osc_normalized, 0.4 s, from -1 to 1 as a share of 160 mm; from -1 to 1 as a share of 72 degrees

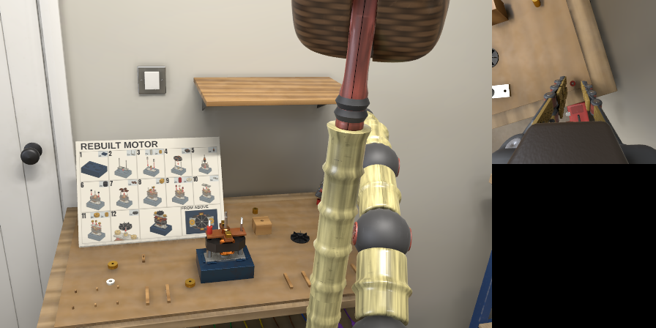R 756 -361 63, 15 31 -94, 89 -45 0, 32. Base. Camera -439 520 766, 83 -40 -39, -42 -91 5

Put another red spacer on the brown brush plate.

[0.007, 0.013, -0.013, 0.000, 0.000, 0.000, 0.52, 0.000, 0.000, 0.000]
